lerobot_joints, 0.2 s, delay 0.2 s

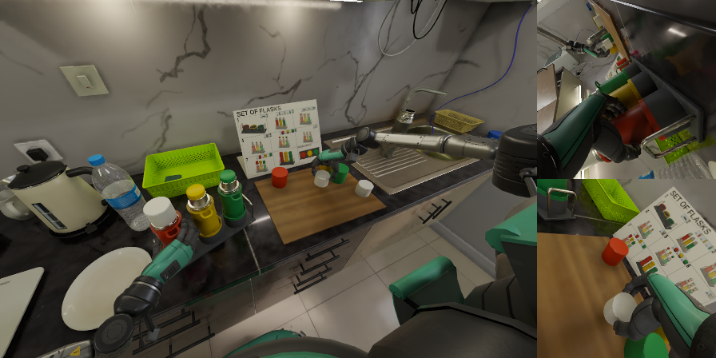R joints 96 73 -118 74 130 -38 -53, 515 -456 79, 0 0 -100, 85 53 0, 51, tips 15 13 124, 24 79 126, 7 80 125, -9 40 63, -21 39 57. L joints 59 60 -108 127 -55 -50 30, 433 98 106, 98 12 -17, -13 99 1, 61, tips 15 -8 124, 21 -84 126, 4 -85 126, -13 -85 122, -28 -84 109. Torso joints 347. Base. Head -23 40. Camera 95 -33 551, 68 -30 -67, -39 -92 1
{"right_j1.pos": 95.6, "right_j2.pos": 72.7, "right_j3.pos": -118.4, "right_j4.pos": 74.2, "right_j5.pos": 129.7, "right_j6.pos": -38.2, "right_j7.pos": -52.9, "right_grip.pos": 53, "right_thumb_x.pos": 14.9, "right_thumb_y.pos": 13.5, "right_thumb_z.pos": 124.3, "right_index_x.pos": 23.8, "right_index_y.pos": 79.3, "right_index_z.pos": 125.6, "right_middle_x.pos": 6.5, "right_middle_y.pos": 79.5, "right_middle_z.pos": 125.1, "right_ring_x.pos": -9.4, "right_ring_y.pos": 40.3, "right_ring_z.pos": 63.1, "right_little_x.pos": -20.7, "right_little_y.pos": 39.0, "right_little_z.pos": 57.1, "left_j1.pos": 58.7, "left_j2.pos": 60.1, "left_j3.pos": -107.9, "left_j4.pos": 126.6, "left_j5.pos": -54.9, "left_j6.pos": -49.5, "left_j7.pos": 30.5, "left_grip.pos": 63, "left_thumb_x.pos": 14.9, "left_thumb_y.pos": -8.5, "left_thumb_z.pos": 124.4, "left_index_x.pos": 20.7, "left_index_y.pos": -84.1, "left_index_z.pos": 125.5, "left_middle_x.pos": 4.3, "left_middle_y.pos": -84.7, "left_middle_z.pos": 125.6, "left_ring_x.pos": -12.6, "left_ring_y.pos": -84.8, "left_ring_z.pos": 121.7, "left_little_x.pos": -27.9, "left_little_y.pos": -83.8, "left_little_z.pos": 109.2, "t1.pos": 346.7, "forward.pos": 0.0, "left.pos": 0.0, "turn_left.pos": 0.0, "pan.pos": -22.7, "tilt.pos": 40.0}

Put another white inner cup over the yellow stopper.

{"right_j1.pos": 106.3, "right_j2.pos": 79.9, "right_j3.pos": -120.5, "right_j4.pos": 98.6, "right_j5.pos": 103.7, "right_j6.pos": -38.1, "right_j7.pos": -22.5, "right_grip.pos": 37, "right_thumb_x.pos": 15.3, "right_thumb_y.pos": 24.4, "right_thumb_z.pos": 123.3, "right_index_x.pos": 23.4, "right_index_y.pos": 71.6, "right_index_z.pos": 124.5, "right_middle_x.pos": 6.3, "right_middle_y.pos": 72.7, "right_middle_z.pos": 124.0, "right_ring_x.pos": -10.4, "right_ring_y.pos": 40.2, "right_ring_z.pos": 59.1, "right_little_x.pos": -20.4, "right_little_y.pos": 39.1, "right_little_z.pos": 53.4, "left_j1.pos": 58.6, "left_j2.pos": 60.1, "left_j3.pos": -107.9, "left_j4.pos": 126.5, "left_j5.pos": -55.1, "left_j6.pos": -49.6, "left_j7.pos": 30.7, "left_grip.pos": 48, "left_thumb_x.pos": 16.0, "left_thumb_y.pos": -39.5, "left_thumb_z.pos": 118.9, "left_index_x.pos": 20.2, "left_index_y.pos": -68.3, "left_index_z.pos": 124.0, "left_middle_x.pos": 4.7, "left_middle_y.pos": -75.8, "left_middle_z.pos": 124.5, "left_ring_x.pos": -12.4, "left_ring_y.pos": -80.2, "left_ring_z.pos": 121.3, "left_little_x.pos": -27.8, "left_little_y.pos": -82.3, "left_little_z.pos": 109.4, "t1.pos": 346.7, "forward.pos": 0.0, "left.pos": 0.1, "turn_left.pos": 0.0, "pan.pos": -22.7, "tilt.pos": 40.0}
